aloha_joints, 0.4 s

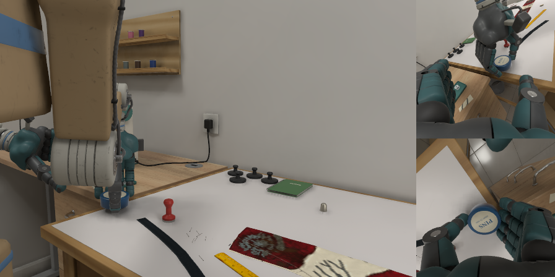R joints 10 -5 103 -3 -108 -8, 443 -192 800, 5 3 -100, 98 19 5, 68, tips 0 -53 180, 43 41 183, 14 41 183, -14 41 183, -43 41 183. L joints 28 0 60 71 -86 -25, 517 -68 867, -9 -93 -36, -91 22 -34, 156, tips 0 97 180, 43 -93 183, 14 -93 183, -14 -93 183, -43 -93 183. Torso joints 579. Camera -464 -364 1098, 98 -9 -16, -9 -100 1
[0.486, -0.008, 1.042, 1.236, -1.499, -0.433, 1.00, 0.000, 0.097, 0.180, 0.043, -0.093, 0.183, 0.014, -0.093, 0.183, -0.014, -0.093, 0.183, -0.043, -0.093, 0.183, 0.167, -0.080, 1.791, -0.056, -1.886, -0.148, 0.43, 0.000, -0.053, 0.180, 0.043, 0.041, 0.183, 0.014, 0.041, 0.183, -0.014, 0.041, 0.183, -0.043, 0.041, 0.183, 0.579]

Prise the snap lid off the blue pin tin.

[0.485, -0.008, 1.042, 1.237, -1.500, -0.434, 1.00, 0.000, 0.097, 0.180, 0.043, -0.093, 0.183, 0.014, -0.093, 0.183, -0.014, -0.093, 0.183, -0.043, -0.093, 0.183, 0.183, -0.085, 1.717, -0.084, -1.865, -0.145, 0.34, 0.000, -0.039, 0.179, 0.043, 0.034, 0.182, 0.014, 0.034, 0.182, -0.014, 0.034, 0.182, -0.043, 0.034, 0.182, 0.579]
